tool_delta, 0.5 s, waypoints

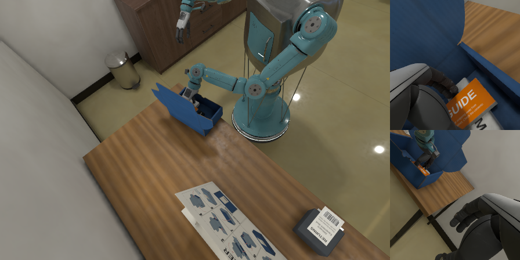R -172 788 1023, -8 99 -12, -53 -14 -84, 50, tips 15 14 125, 21 79 126, 4 80 126. L -168 921 630, -2 100 -2, 63 3 78, 75, tips 15 1 124, 21 -90 126, 4 -90 125. Base. Camera 960, -12 88 46, 99 14 0

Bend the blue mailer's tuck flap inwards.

R529566477497501512500t500500500i500501500m500500500 L484498426500500507495t500495500i500500500m500500500 B500500500
